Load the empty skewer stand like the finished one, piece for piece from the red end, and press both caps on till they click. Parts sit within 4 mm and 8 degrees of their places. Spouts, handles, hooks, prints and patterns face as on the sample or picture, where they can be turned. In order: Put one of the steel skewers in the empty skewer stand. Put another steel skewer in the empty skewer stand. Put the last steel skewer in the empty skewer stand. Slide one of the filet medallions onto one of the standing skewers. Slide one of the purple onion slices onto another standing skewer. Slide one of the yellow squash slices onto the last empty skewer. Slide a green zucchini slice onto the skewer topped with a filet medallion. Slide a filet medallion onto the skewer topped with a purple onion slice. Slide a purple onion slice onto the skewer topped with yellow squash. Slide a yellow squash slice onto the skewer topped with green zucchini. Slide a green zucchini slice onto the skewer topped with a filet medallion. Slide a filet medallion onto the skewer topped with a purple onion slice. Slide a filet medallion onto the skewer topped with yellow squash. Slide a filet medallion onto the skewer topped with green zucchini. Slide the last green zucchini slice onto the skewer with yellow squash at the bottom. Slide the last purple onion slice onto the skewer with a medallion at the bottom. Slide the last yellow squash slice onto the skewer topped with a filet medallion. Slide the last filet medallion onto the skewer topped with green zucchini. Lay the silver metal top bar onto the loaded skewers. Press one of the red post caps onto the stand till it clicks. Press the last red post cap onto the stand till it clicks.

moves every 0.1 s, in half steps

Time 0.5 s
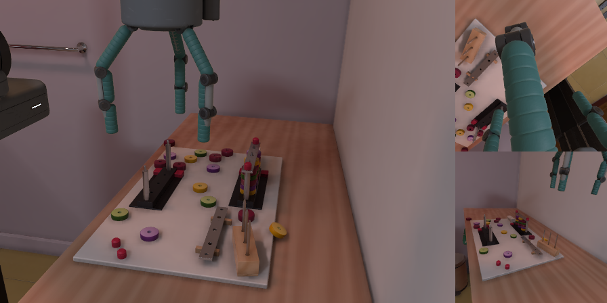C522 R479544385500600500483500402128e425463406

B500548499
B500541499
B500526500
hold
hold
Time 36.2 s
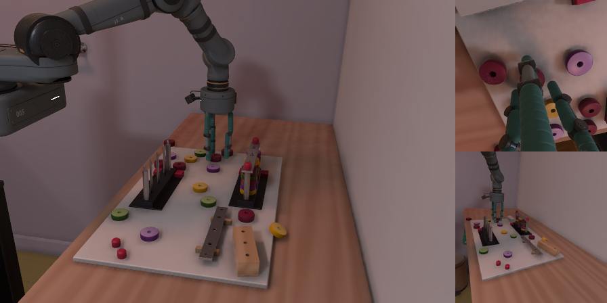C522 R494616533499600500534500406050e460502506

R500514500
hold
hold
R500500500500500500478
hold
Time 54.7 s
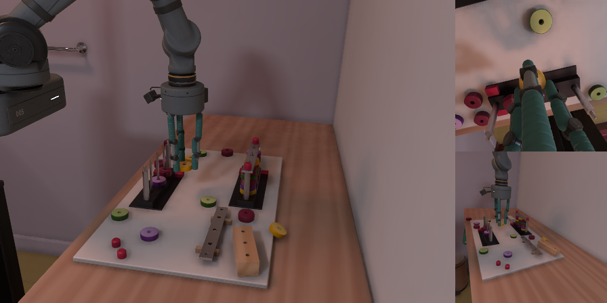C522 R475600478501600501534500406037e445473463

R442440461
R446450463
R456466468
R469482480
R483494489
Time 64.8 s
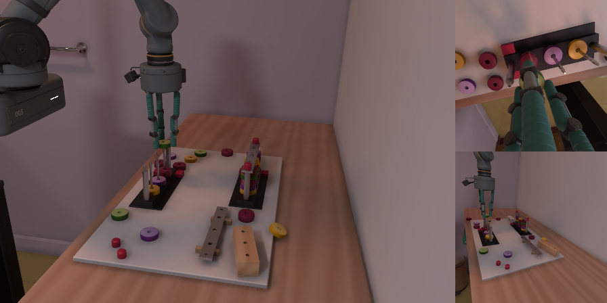C522 R460592495501600500534500406035e434470472

R500566500
R502580498
R500576498
R500562498
R500550498500500502500
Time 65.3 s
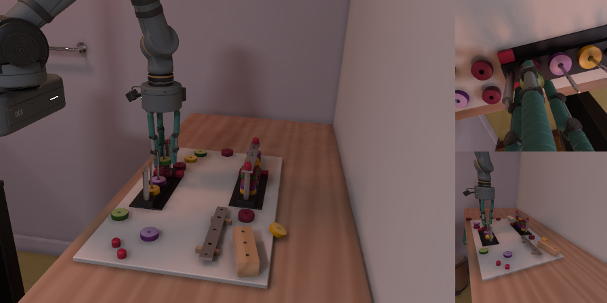C522 R460605495501600500534500406035e440478477

R500542498
R500532498
R500524498
hold
hold
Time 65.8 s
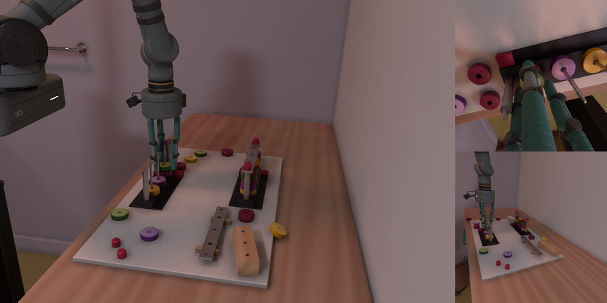C522 R460608495501600501534500406035e441480478

R500524498498500502490
R500526498
R500524498
R500522498
hold
hold
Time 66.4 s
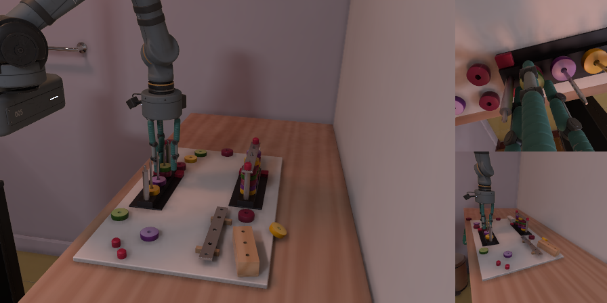C522 R460608495500600500534500406034e442481479

hold
hold
R500512498
R500504498500500502510
R500502498500500500507
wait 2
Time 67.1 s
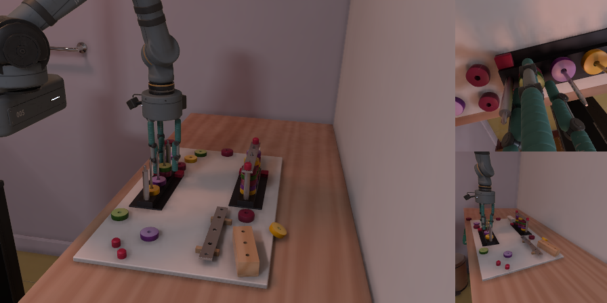C522 R460609494500600500534500406041e442481479

R500496500
R500482500
R500462500
R500434500
R498414506
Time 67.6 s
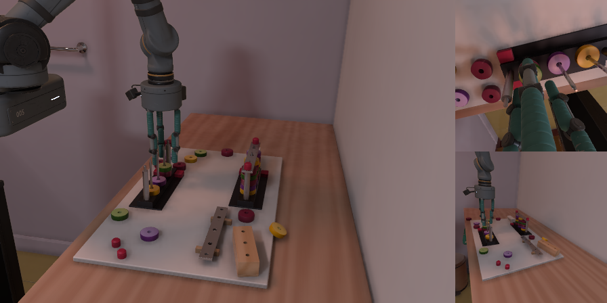C522 R460600494501600500534500406041e438475475

R497418526
R495438550498500502503
R492478581
R490512601
R490532607
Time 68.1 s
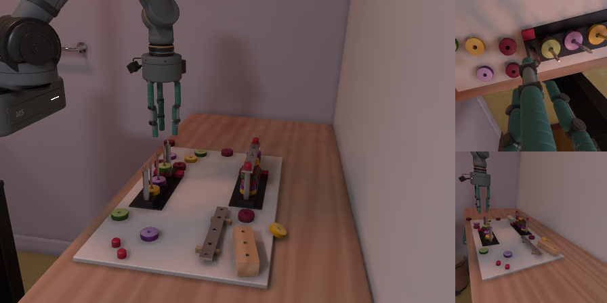C522 R458589510500600500534500406044e433470482

R490538605
R490540601
R488540603502500500503
R490540605
R490538603
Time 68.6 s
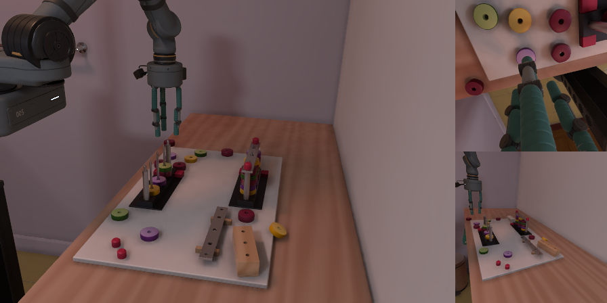C522 R456598535499600499534499406047e436482505

R490538601
R490540601
R489538597
R491532585502500498503
R493522560
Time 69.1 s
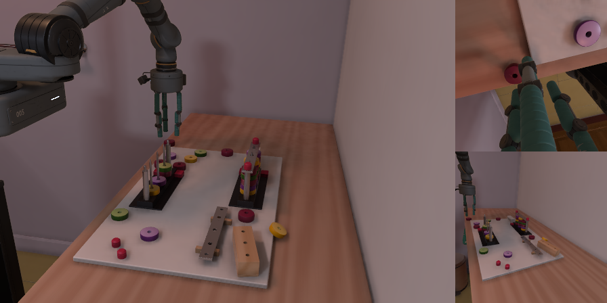C522 R453609564500600499534499406047e435495526

R498514536
R501506516
hold
hold
R498500500
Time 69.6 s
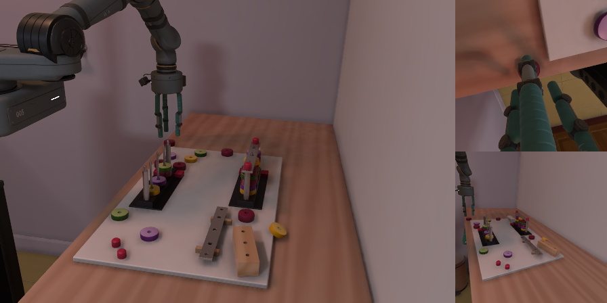C522 R453611569500600499534499406050e434498529

hold
hold
hold
R504514500
R506528502
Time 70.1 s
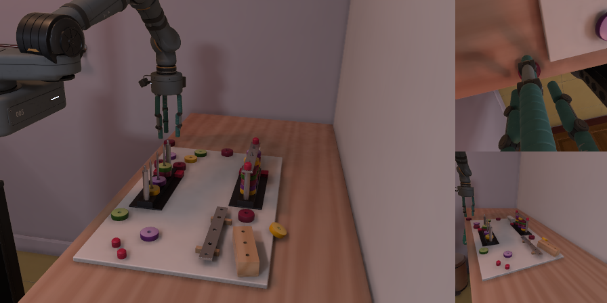C522 R453613569500600499534499406050e434498529

R506538502e506532504
R504538502
R502528500
R502516500502500500500
hold
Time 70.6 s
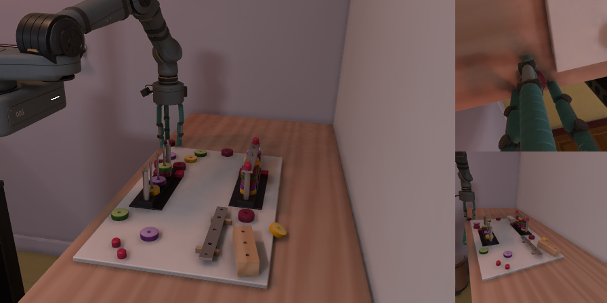C522 R454620569500600500534500406050e436505531

hold
hold
R498500500500500500477
hold
hold
hold
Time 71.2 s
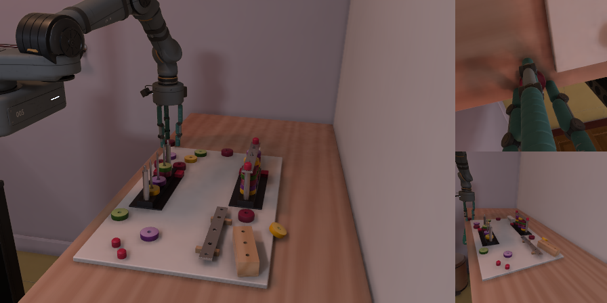C522 R454620569500600500534500406042e436505531

hold
hold
hold
hold
R500498500
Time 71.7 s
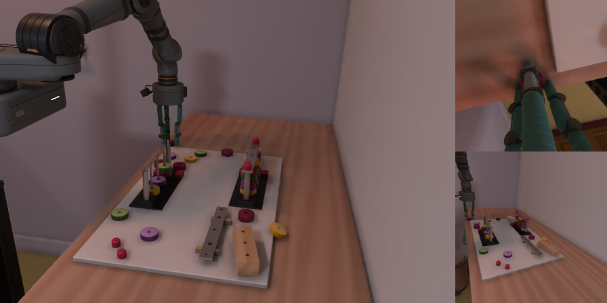C522 R454620569500600500534500406034e436505531

R502482496
R501464488
R504452460
R506444432
R509446411
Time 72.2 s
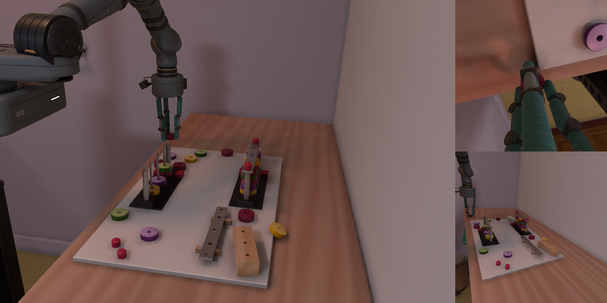C522 R455611561501600501534500406034e435495523

R509450403
R509454401
R511456401
R511456401
R511454401
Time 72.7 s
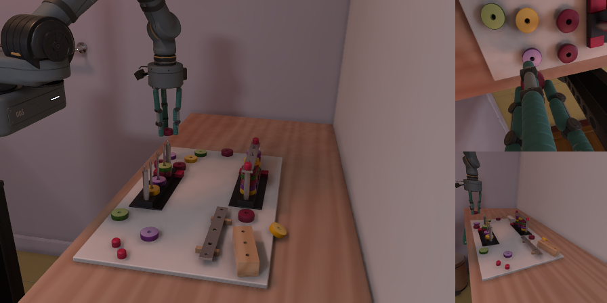C522 R457598535501600501534501406034e435480501

R510456399
R510458397
R510464397
R510472395
R510484393
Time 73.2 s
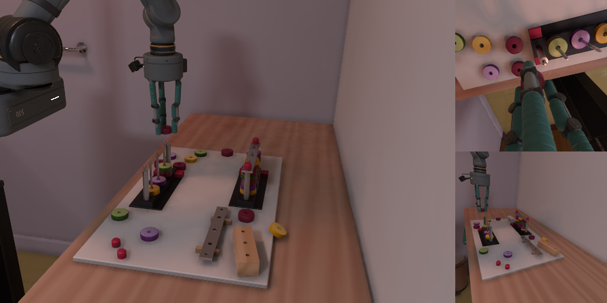C522 R460587507500600501534501406034e433469478

R512490393
R513494401
R509498411
R506498436
R504498462
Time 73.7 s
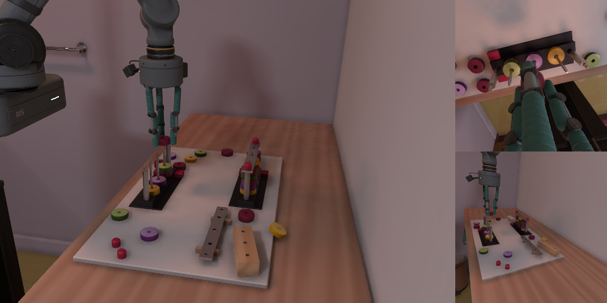C522 R462586484500600501534501406034e431466462

R503500482
hold
hold
hold
R488506505
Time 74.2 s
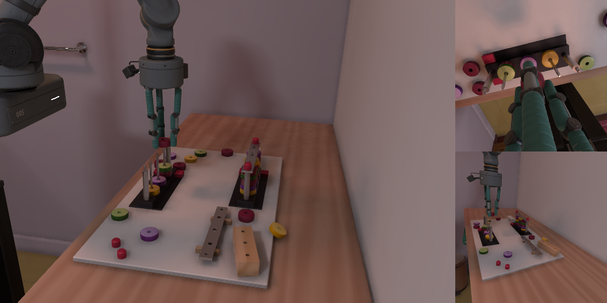C522 R462586480500600500534500406034e431465461

R478512509
R478520509
R484524507
R492528504
R498532500
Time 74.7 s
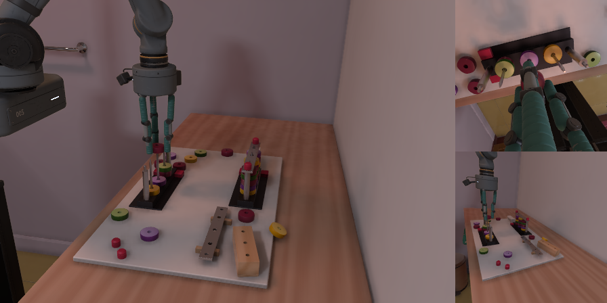C522 R458590482500600500534500406034e432467464

R500544498
R500556498e527538517
R500562500e527542519
R500560500
R500548500
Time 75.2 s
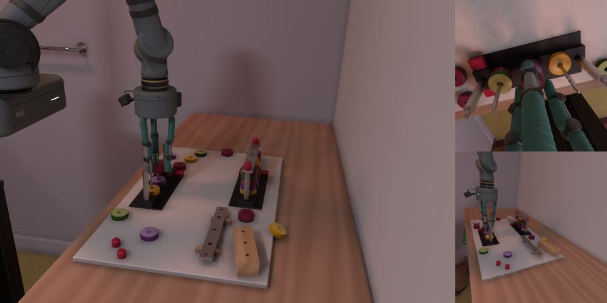C522 R458604482500600500534500406034e440477469

R500536498
R500526498
R500520500
R500518500
hold
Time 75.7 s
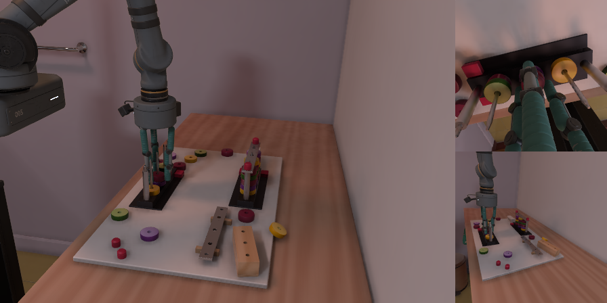C522 R458610482500600500534500406033e442480471

hold
R500510500
R500502500500500500510
R500502500500500500508
hold
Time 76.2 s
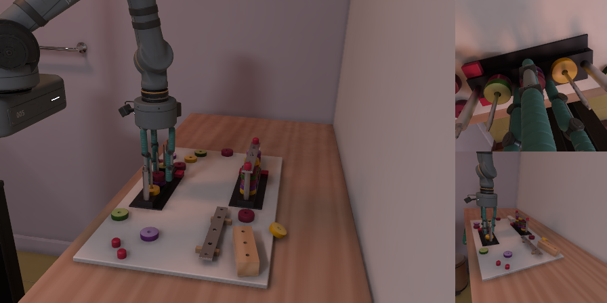C522 R458610482500600500534500406039e442480471

R500498500
R500496500
R502484500
R500464500
R500438498
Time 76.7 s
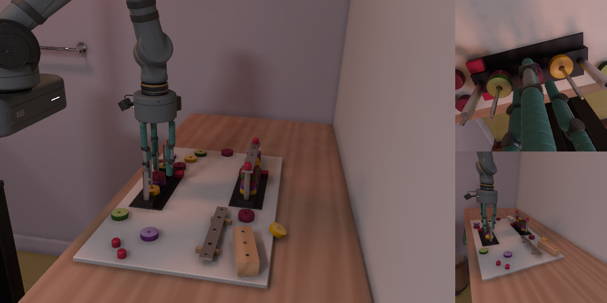C522 R458604482500600500534500406041e440477469

R500418492
R501416478
R502426460498500500503
R504456434
R507486409500500502505
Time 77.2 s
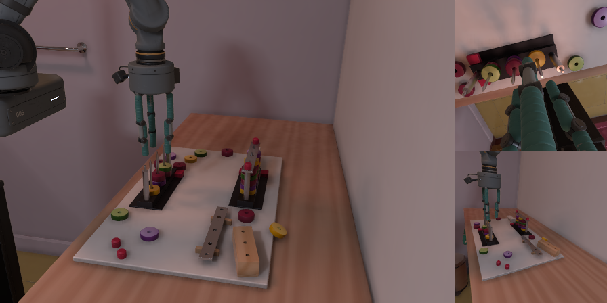C522 R458587471501600500534500406045e429465456

R508500395500500502500
R508504393
R507516403
R505532412498500500503
R506552420
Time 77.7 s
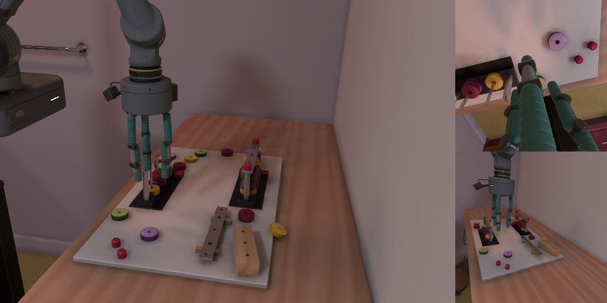C522 R460592445499600501534501406050e430466441

R508566425
R506568436498500498500
R503560446
R502542462
R501524476
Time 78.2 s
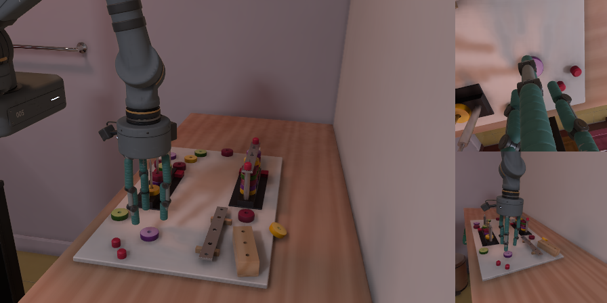C522 R461607431500600500534501406050e440477431

R501512488
hold
hold
hold
R500514502
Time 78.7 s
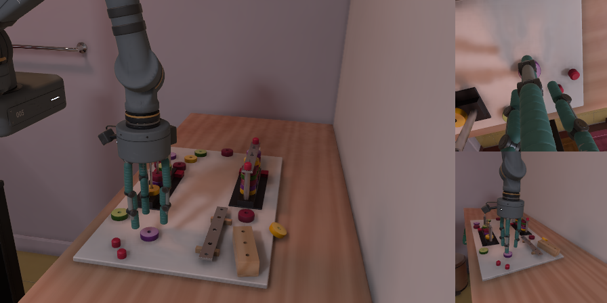C522 R461608429500600500534500406050e441479430

R500528502
R500536502
R502536502
R500528500
R500516500e500516498
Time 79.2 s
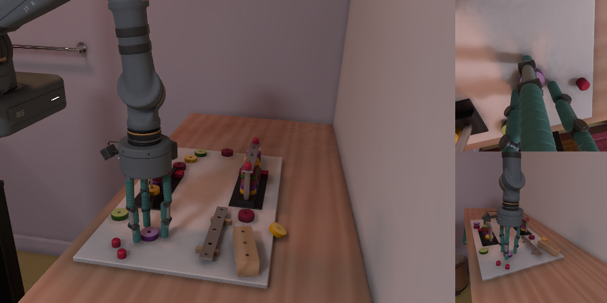C522 R461617430500600500534500406050e446485430

R500506500e494510498
Re500502500
hold
R502500500500500500482
R498500500
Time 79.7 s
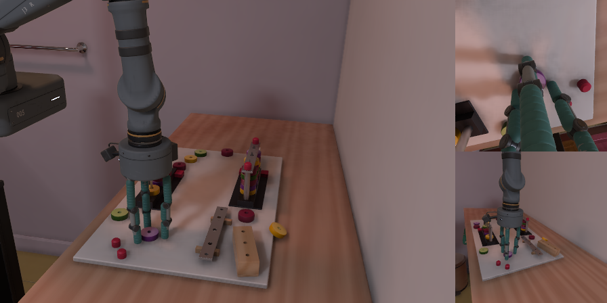C522 R461617430500600500534500406045e446486430

hold
hold
hold
hold
R500498500500500500495
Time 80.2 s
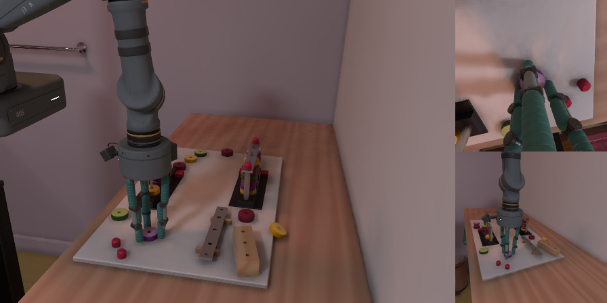C522 R461617430500600500534500406036e446486430

R500482502
R500462508
R500438530
R497422552
R498414566
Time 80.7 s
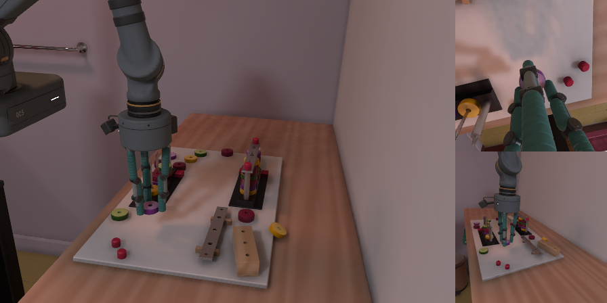C522 R461602437501600500534499406035e439476434

R496418574
R497426582
R497436586
R497458590
R497480590
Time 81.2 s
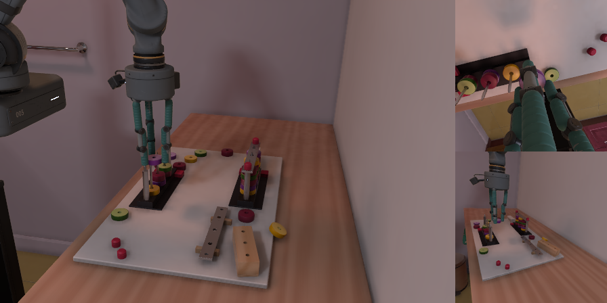C522 R460586460501600499534499406035e428464447

R500494570
R500498544
R499498518
R498498504
R498500500502500500500
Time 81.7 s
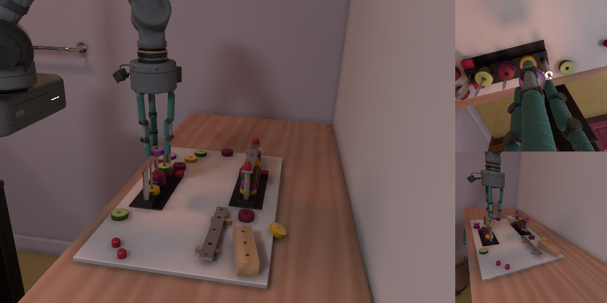C522 R460585468500600499534499406035e428464453

hold
hold
R490506505
R480514507
R478520507
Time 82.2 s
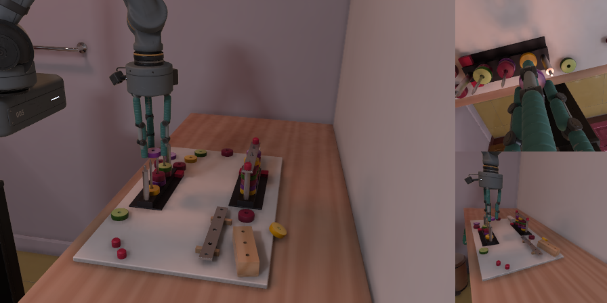C522 R457588469500600500534500406035e428464454

R484522507
R494526504
R498530502
R500542500
R498562498
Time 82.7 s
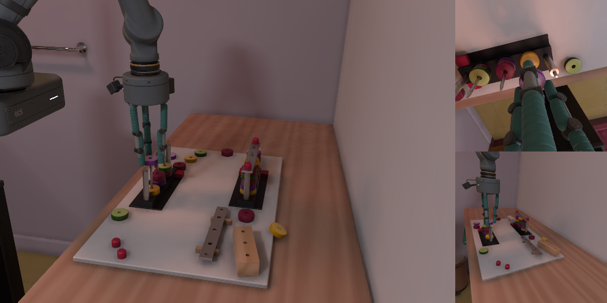C522 R456592470501600500534500406035e432467457

R500580498e545556524
R500582498
R500572496
R500558496
R500548498
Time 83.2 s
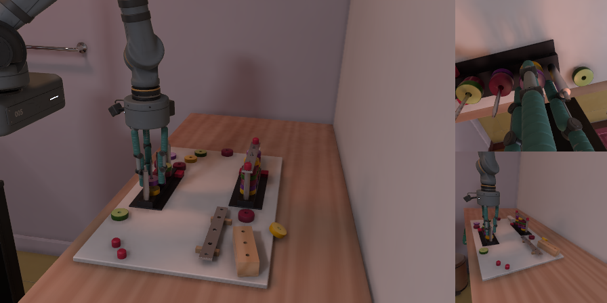C522 R456606470501600500534500406035e440476461

R500542498
R500534498
hold
hold
hold
R500526498498500502490
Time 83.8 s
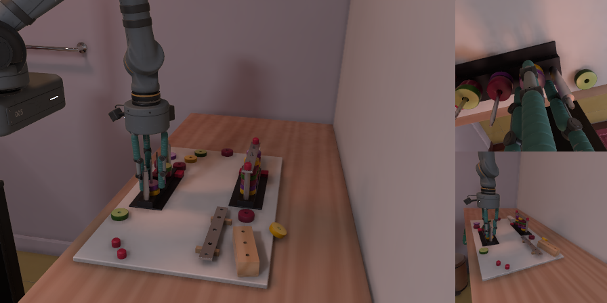C522 R456609470501600500534500406035e441478462

R500530498
hold
hold
hold
hold
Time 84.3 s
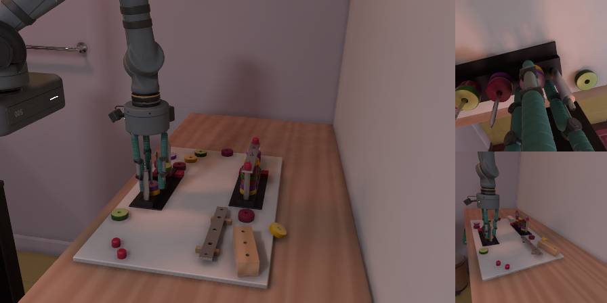C522 R456609470501600500534500406034e442479462

R500514498
R500504498500500502510
R500500498500500502507
hold
hold
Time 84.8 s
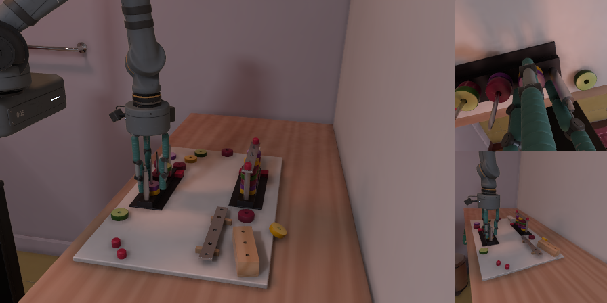C522 R456610470500600500534500406042e441479462

hold
R502492500
R502484500
R500480500
R498484500
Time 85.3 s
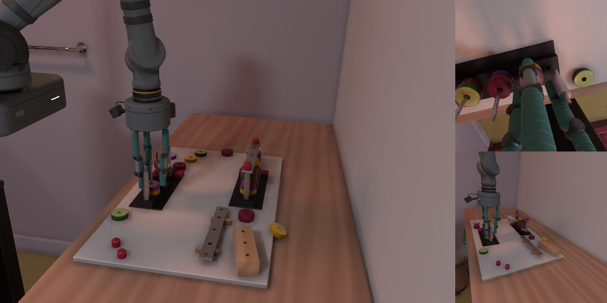C522 R456607470500600500534500406042e440476461

R500492500
hold
hold
R500500500500500500472
hold
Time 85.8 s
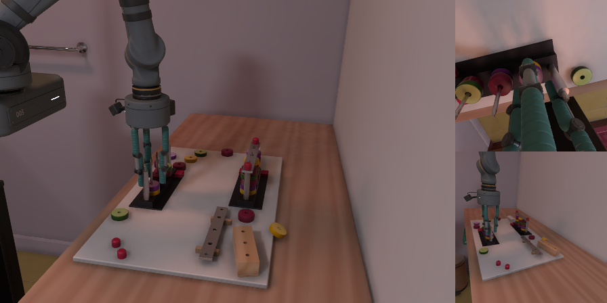C522 R456605470500600500534500406041e439475461

hold
hold
hold
hold
hold
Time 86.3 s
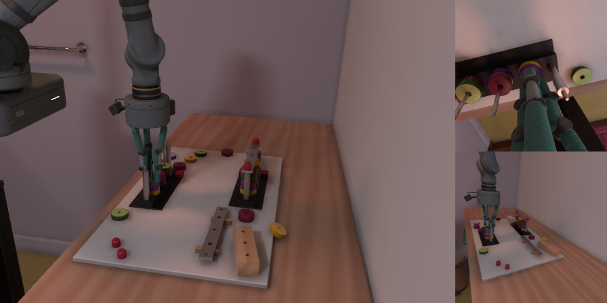C522 R456605470500600500534500406014e439475461

hold
R500502500
R500508500
R500514500
R500518500
R500522500
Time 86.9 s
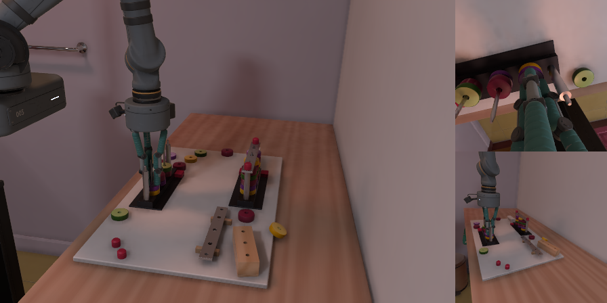C522 R456607470500600500534500406014e440477462

R500524500
R502528500
hold
R502528500
hold
hold
